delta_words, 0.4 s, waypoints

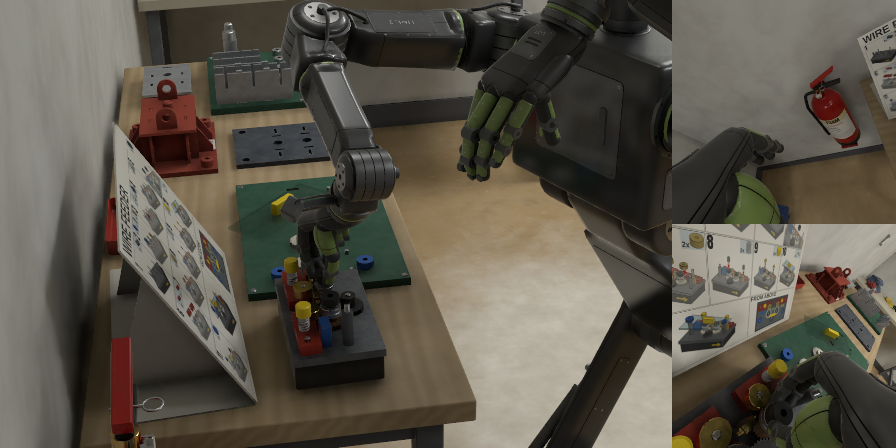R -52 799 1339, 1 100 1, -52 0 86, 17, tips 15 32 124, 24 63 125, 6 65 125, -10 43 56, -22 42 51. L 170 488 1065, 0 100 0, 85 0 53, 96, tips 15 12 123, 21 -106 124, 4 -106 125, -13 -107 122, -28 -104 102. Base. Camera 1766, -2 47 88, 100 4 0

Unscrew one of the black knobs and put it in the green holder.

R right 2 up 1 ccw 54 close 16t499519494i499492498m499488496r500501500l501499500 L right 0 tipaway 0 B500499500
